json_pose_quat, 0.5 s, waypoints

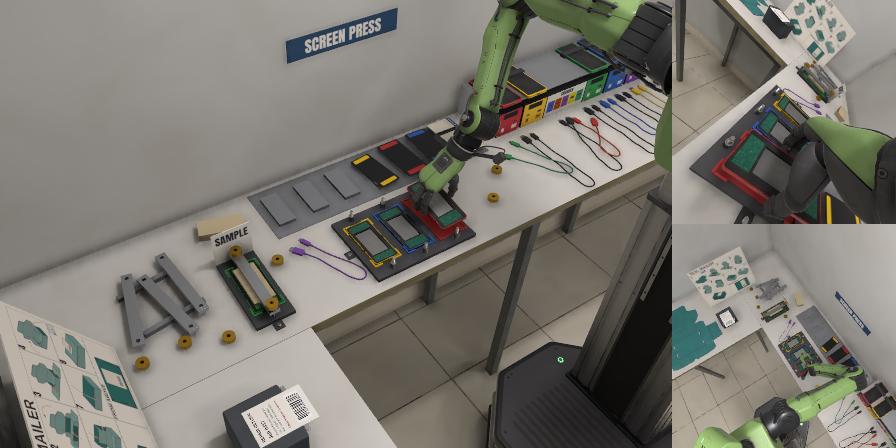R 268 -436 60, -13 -16 -98, 99 -2 -13, 66, tips 15 4 125, 24 86 126, 6 86 126, -10 43 56. Base. Camera 1077 430 1128, -37 -61 -70, -85 53 -1
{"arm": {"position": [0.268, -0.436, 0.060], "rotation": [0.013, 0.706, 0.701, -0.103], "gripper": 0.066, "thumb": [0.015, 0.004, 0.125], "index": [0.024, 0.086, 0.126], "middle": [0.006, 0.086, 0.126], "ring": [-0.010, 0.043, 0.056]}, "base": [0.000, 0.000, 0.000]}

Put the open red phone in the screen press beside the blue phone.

{"arm": {"position": [0.268, -0.439, 0.034], "rotation": [0.012, 0.706, 0.707, -0.032], "gripper": 0.052, "thumb": [0.015, 0.017, 0.125], "index": [0.023, 0.079, 0.126], "middle": [0.006, 0.079, 0.124]}, "base": [-0.001, 0.000, 0.000]}
